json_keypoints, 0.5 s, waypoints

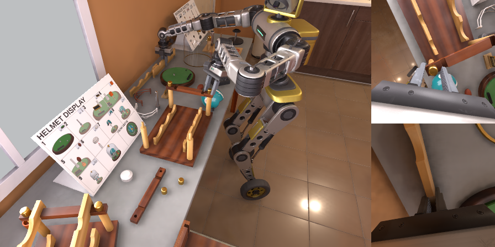R 565 -437 18, 0 0 -100, -90 43 0, 12. L 357 145 176, 23 13 -96, 49 -87 0, 38. Base. Camera 550 1035 785, -7 -74 -67, -100 9 0
{"right": {"points": [564.9, -436.7, 137.9, 579.6, -444.1, 18.0, 550.9, -430.3, 17.8]}, "left": {"points": [329.6, 129.6, 291.7, 371.4, 119.8, 175.9, 343.1, 169.9, 175.8]}, "base": [0.0, 0.0, 0.000]}

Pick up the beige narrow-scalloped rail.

{"right": {"points": [559.5, -433.4, 182.9, 569.0, -438.0, 63.0, 550.7, -430.1, 62.9]}, "left": {"points": [339.5, 143.7, 322.7, 381.1, 133.9, 206.9, 352.7, 184.0, 206.8]}, "base": [-0.2, -0.1, 0.000]}
